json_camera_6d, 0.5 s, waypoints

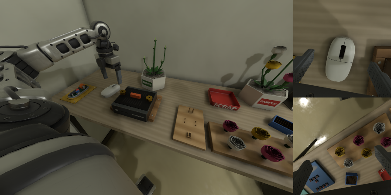R 346 48 94, 0 76 64, -77 -41 49, 110. L -179 -97 510, 0 77 64, 85 34 -40, 95. Base. Head 40 40. Camera 1120, 0 -76 -64
{"right": {"position": [0.346, 0.048, 0.094], "rotation": [-0.643, 0.493, -0.585, -0.766, -0.415, 0.492], "gripper": 0.110}, "left": {"position": [-0.179, -0.097, 0.510], "rotation": [0.521, -0.549, 0.653, 0.853, 0.336, -0.399], "gripper": 0.095}, "base": [0.000, 0.000, 0.000], "head": [0.699, 0.700]}

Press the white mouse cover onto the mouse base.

{"right": {"position": [0.346, 0.048, 0.094], "rotation": [-0.643, 0.493, -0.586, -0.766, -0.415, 0.492], "gripper": 0.110}, "left": {"position": [-0.192, -0.070, 0.505], "rotation": [0.522, -0.549, 0.653, 0.853, 0.336, -0.400], "gripper": 0.078}, "base": [0.000, 0.000, 0.000], "head": [0.698, 0.700]}
